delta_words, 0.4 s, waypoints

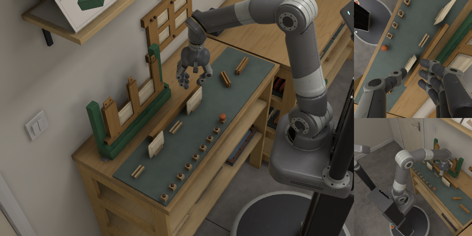R 3 1287 1347, -9 100 1, -99 -9 8, 29, tips 0 -27 176, 30 25 178, 0 25 178, -30 25 178. Base. Camera 1505, -4 75 66, 100 5 0

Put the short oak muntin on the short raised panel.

R right 104 down 45 away 92 ccw 18 open 1t500500500i500500500m500500500r500500500 B500500500
